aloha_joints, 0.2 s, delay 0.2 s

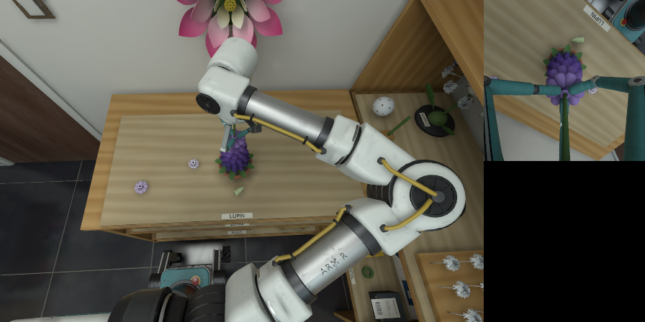R joints 134 59 -108 123 112 -91 -34, 504 -256 981, 0 0 -100, -10 100 0, 13, tips 0 -12 167, 12 7 167, -11 6 167. Torso joints 244. Base. Camera 169 -247 1587, 40 -4 -91, -5 -100 2
[2.337, 1.035, -1.891, 2.155, 1.953, -1.595, -0.596, 0.07, 0.000, -0.012, 0.167, 0.012, 0.007, 0.167, -0.011, 0.006, 0.167, 0.244, 0.000, 0.000, 0.000]

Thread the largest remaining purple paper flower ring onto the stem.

[2.372, 1.019, -1.856, 2.115, 2.006, -1.647, -0.607, 0.08, 0.000, -0.014, 0.167, 0.013, 0.007, 0.167, -0.012, 0.006, 0.167, 0.244, 0.000, 0.000, 0.000]
